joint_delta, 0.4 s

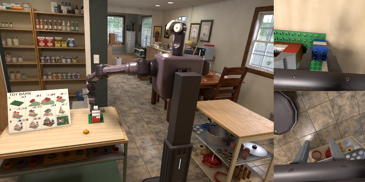R joints 80 39 -100 85 -73 -6 63, 508 -205 122, 0 0 -100, 96 -30 0, 44. L joints 70 59 -97 51 -64 7 -7, 486 541 74, 0 0 -100, 100 -2 0, 30. Torso joints 887. Base. Camera -1032 598 789, 90 -28 -33, -28 -96 5

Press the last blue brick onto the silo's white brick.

R501502501504499499502500 L500507502513499495505514 B500500500
